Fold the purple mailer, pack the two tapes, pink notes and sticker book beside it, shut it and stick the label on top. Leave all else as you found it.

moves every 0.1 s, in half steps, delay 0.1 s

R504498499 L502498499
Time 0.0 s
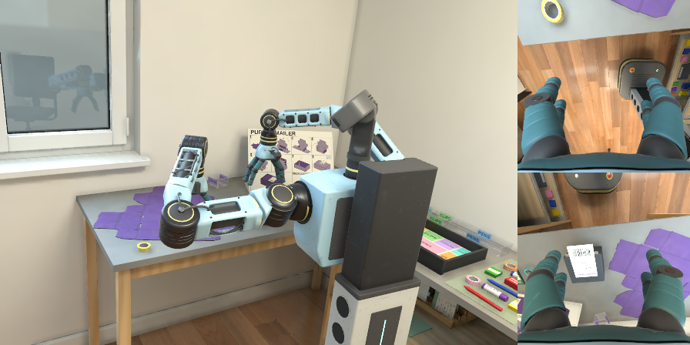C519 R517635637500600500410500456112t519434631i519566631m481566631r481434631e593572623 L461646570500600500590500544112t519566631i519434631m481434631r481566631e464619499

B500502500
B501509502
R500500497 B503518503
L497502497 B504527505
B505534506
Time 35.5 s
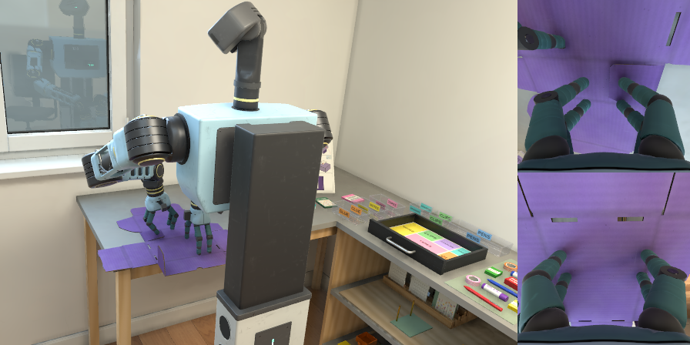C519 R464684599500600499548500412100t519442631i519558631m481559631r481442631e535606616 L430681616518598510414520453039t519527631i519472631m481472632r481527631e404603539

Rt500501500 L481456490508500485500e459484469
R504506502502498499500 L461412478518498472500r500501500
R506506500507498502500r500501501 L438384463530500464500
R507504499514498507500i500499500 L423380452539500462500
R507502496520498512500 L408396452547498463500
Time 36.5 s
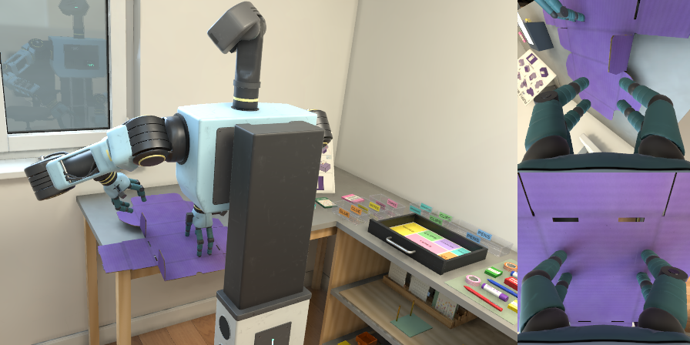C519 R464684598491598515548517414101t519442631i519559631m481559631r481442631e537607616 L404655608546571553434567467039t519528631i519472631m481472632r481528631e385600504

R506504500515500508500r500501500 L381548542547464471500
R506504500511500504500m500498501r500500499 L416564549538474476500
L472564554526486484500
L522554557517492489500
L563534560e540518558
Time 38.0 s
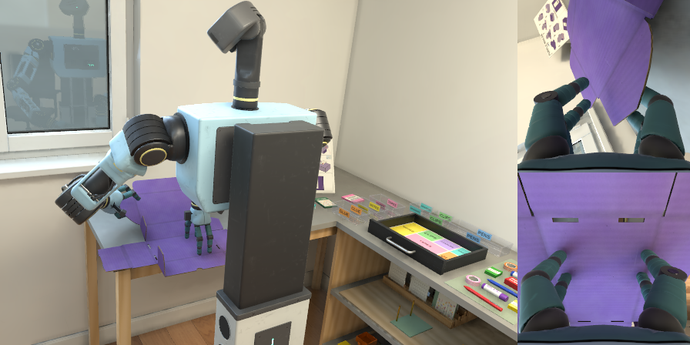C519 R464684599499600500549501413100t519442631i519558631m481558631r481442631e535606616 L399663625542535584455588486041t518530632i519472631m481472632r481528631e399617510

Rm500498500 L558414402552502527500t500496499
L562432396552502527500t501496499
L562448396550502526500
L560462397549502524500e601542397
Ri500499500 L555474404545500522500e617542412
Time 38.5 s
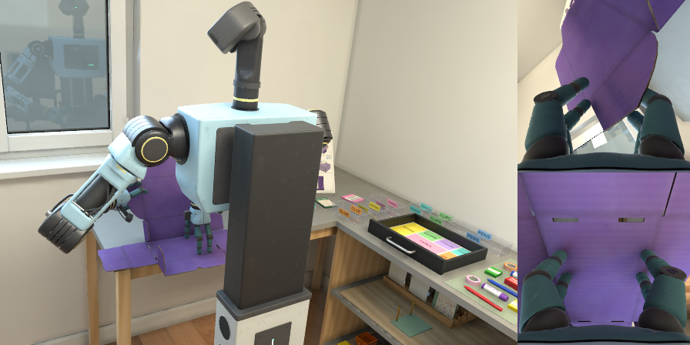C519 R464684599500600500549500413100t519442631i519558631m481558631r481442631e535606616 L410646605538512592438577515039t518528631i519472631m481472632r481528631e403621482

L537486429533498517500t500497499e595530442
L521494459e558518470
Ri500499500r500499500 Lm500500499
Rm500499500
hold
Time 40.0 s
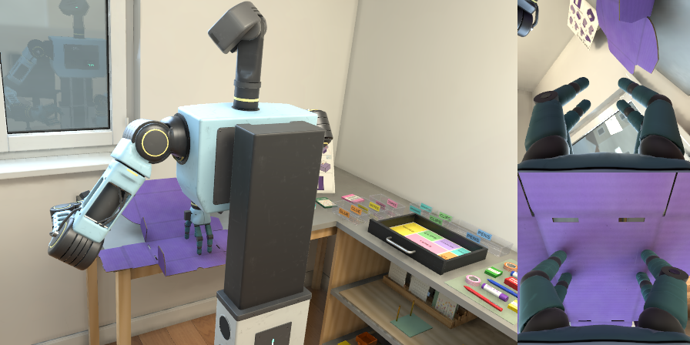C519 R464684599500600500550500413100t519442630i519558631m481558631r481442631e535606616 L397643588537506593433571522038t519527631i519472631m481473631r481528631e412623472

R523458478512500505500m500499500 L534520466428484516500
R537434464523500512500r500499500 L544518468428484516500
R545434452534500519500m500501500 L541516465436486514500
R550448448542500522500r500501500 L532512463445486512500
R553462442547500526500i500501500r500501500 L528512468447488511500
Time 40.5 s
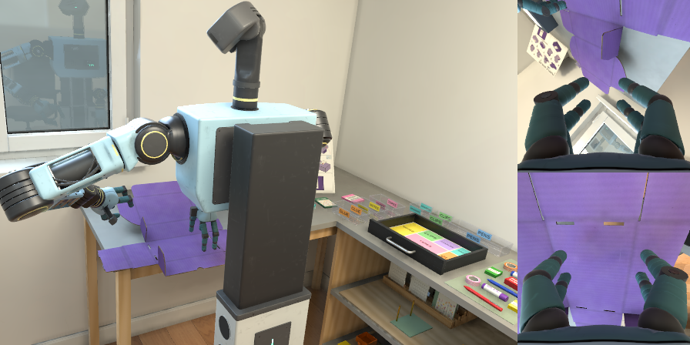C519 R469676594493599513549515414100t518442631i519558631m481558631r481441631e540604618 L403649582525553581425564481039t519528631i519472631m481473631r481528631e389594466

R557470428558500532500 L544518481439490517500e497532537
R560478413568502537500 L564524496430494522500
R561494402576502544500 L590528514424502527500
R556512401575500546500e459596407 L612530531422508526500
R541536424562500540500e485592401 L627538545425512526500
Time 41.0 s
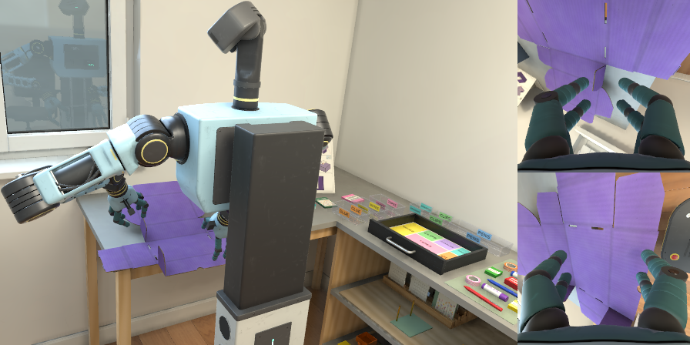C519 R481672577469575558538566435101t518442631i519559631m481558632r481442631e539616608 L417656580514589544419535453039t519528631i519472631m481473631r481528631e389605483

R526554453543498529500e512574412 L630548556430512525500
R513550478524500516500e522546442 L624562558440512524500
L612574555450508521500
L580592540466506515500
L546606521
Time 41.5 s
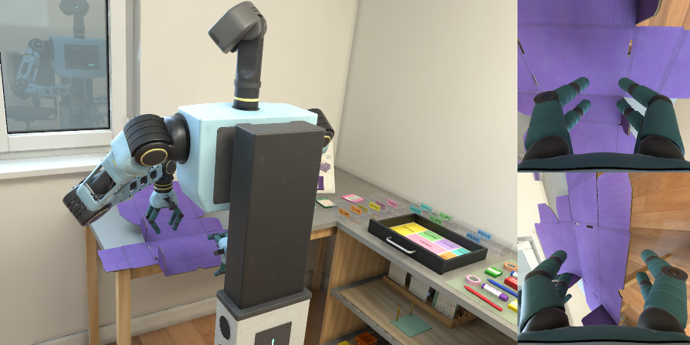C519 R484679572460557571528582450101t518442631i519559631m481558632r481442631e540625597 L439668590502600505413504450039t519528631i519472631m481473631r481528631e402618516

R500500497 L519600507
L506582498
L500552497
hold
L500514497500500500500
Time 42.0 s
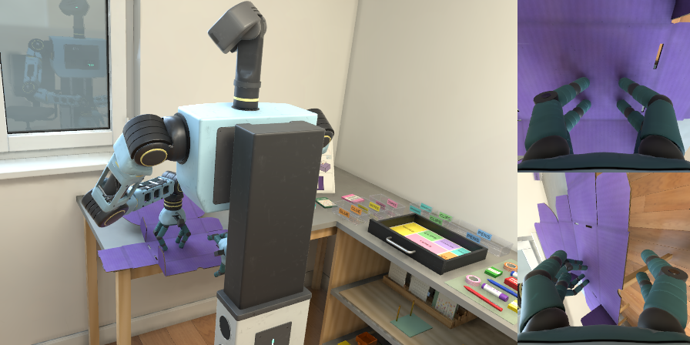C519 R484679572460557571528582450101t518442631i519559631m481558632r481442631e541626597 L442684592500600500413500451038t519528631i519473631m481473631r481528631e411622523

hold
Lt500500501m500499501
Li500498501
Lm500498501
hold
R498500501 Li500497501
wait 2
Lm500497501
Lr500499500
Li500496501
hold
R493500511t500492500i500507500m500508500r500492500e507500502
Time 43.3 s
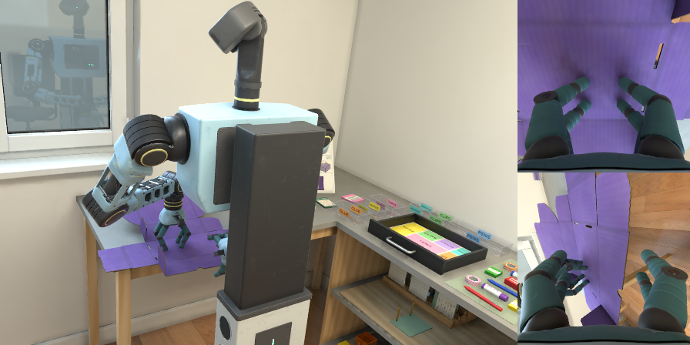C519 R484680572460557571528582450101t518442631i519559631m481558632r481442631e541626597 L443684592499600500413499451038t519527631i519473631m481473631r481528631e411622523

R480500535e522496508 Li500496501m500497501
R470494551499500498500e533494511 Li500496501m500496501
R469478550495498497500e534490516 Li500496502
R472458542488498492500i500501500 Lt500501500
R475442536477500488500 Li500495502
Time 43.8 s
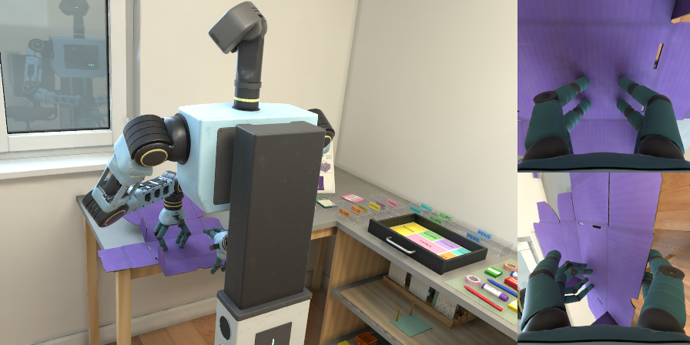C519 R480678578460560570530580448112t518434631i519567631m481568631r481434631e545625598 L442684592499600500413500451038t519527631i519473631m481473631r481528631e411622523

R474438540467500486500m500497501
R470444548459500485500i500495502m500494502
R470458554452498486500i500493503m500491503
R471472558447498487500i500492504m500490504 Li500494502
R471488556444498489500i500491504m500489504 Lr500501500
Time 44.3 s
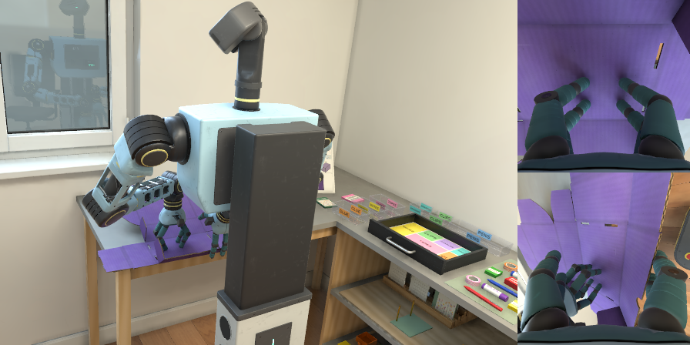C519 R475668586469580550539559430112t518434631i519571629m481571629r481434631e550618607 L442684592500600501413500451038t519528631i519473631m481472631r481527631e411622523

R473500552444498489500i500491504m500490504
R477514538444496487500i500491503m500491503
R481526518445496484500i500493503m500492503 Lt499501501i500493502
R487540497448494481500i500494502
R493552482453494482500
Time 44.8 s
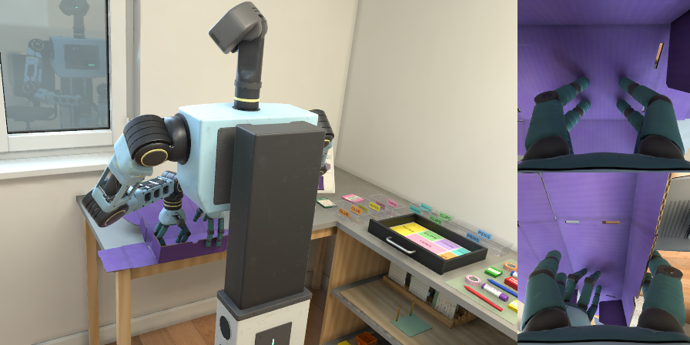C519 R471671593480597511547519414112t518434631i519564632m481563632r481434631e553609614 L442684592500600500413500451038t518528631i519473631m481472631r481528631e411622523

R498558478463496484500i500497501 Lm500497501
R497558487477498488500m500498501 Li500493501
R497554497486498493500i500499501
R497548503m500501500
R498540507i500498501 Lt500502500i500493501
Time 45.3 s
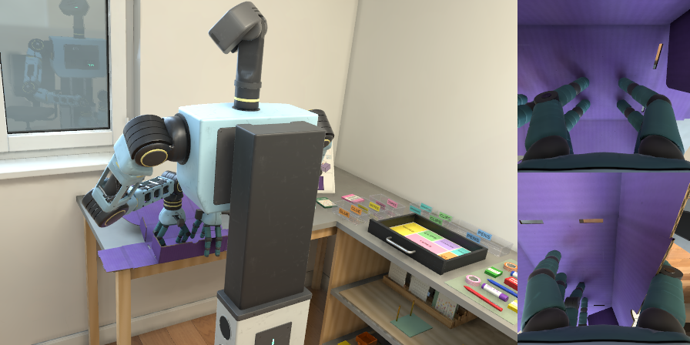C519 R471681590488599494550501413112t518434631i519565631m481561633r481434631e550611613 L442684592500600500413500451039t518527631i519472631m481471631r481528631e411622523

R498528507i500497501m500502499
R500518506m500503499
R500512503500500500500m500503499 Lm500499500
R501512502i500499501m500503499 L498494494
L494452492t501502501
Rt500500499i500500501 L480412488
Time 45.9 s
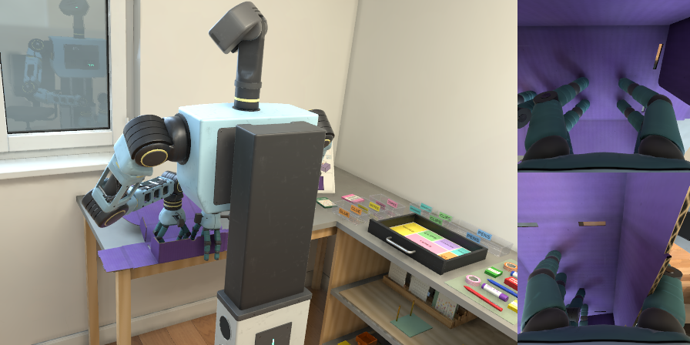C519 R470684590488599494549501413112t518434631i519564632m481565632r481434631e549612612 L442684592500600500413500451041t518528631i519471631m481471631r481528631e411622523

Ri500500499 L456388482t500499500i500502500m500501500
L434402471i500505499m500502500
L417432470
Rt501501501 L418468477i500504499
L430500494
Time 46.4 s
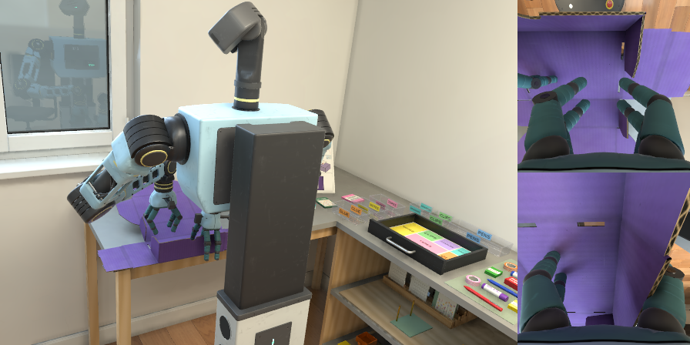C519 R470684590488599494549501413112t518433630i519565631m481566631r481434631e549612612 L433666588500600501413500451042t518528631i519470632m481472631r481528631e402617518

Ri500500501 L447524511
Rt501502501 L461538525
L472540529
hold
Rt500503502
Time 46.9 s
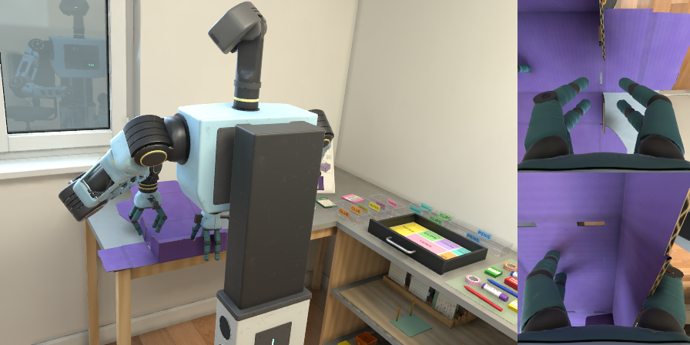C519 R470684590487599494550501413112t519433631i519567631m481566631r481434631e549612612 L422670590500600500413500451040t518528631i519472631m481472631r481528631e400616517

L500504503
hold
Rt500503501
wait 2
L500500500
L500500503
Rt500503500i500498500
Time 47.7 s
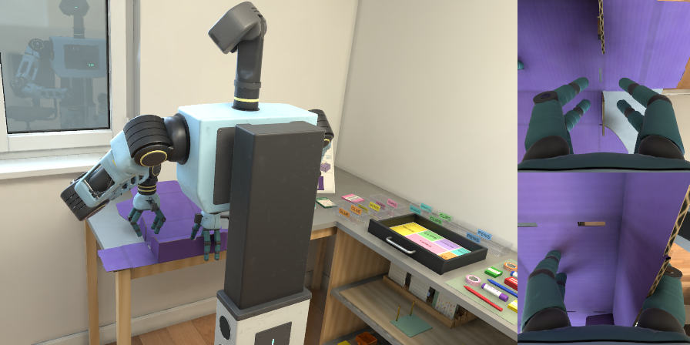C519 R470684591487599494550501413112t519434631i519566631m481566631r481434631e549612612 L421672591500600500413500451040t518528631i519472631m481472631r481528631e400616518

hold
hold
L502500499
hold
Rt500503502 Lm500507500r500494500
Ri500500501 Lm500510500r500492501
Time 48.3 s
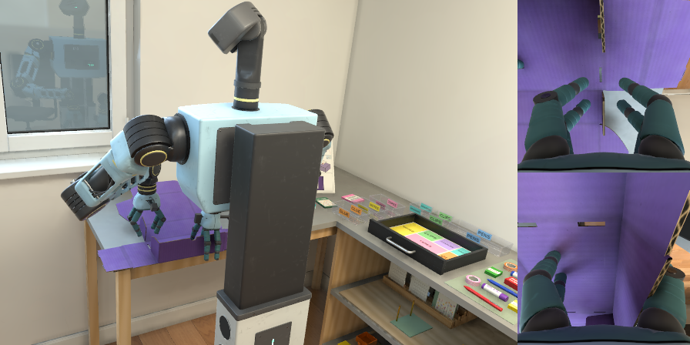C519 R470684591488599494550501413112t518434630i519565631m481566631r481434631e549612612 L421672591500600500413500451040t518528631i519472631m481472631r481528631e400616518

Lm500513498r500488498
Lm500513497r500488498
Lm500513497r500487497
Lm500511497r500489498
Rt501503501 Lm500511497r500490497
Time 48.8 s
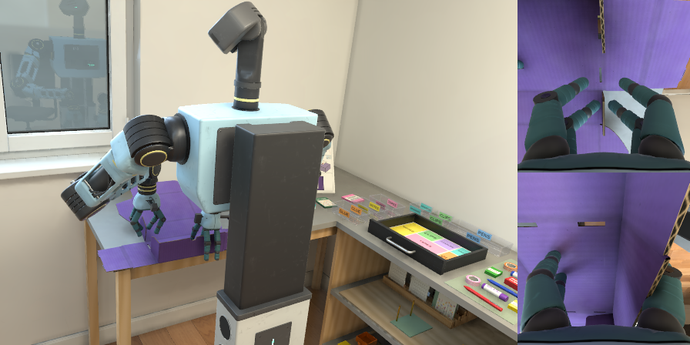C519 R470684591487599494549501413112t518434631i519567631m481566631r481434631e549612612 L421672591500600500413500451040t518528631i519472631m481491629r481511629e400616518

Lm500510497r500490497
Lm500511496r500489496
Lm500512495
Ri500498500 Lm500513493
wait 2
L510508481m500513493
L519518463
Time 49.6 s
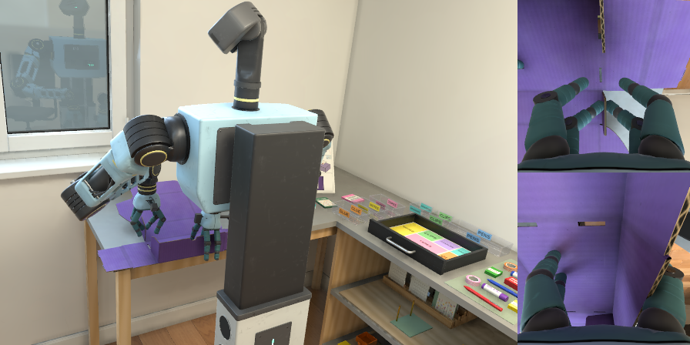C519 R470684591487599494550501413112t519434631i519565631m481566631r481434631e549612612 L421672591500600500413500451040t518528631i519472631m481495628r481509629e400616518

L526528453
L528538453
Rt500503502i500500501 L530544464501500502500
Ri500501500 L533546477504500502500
L535540495514498507500
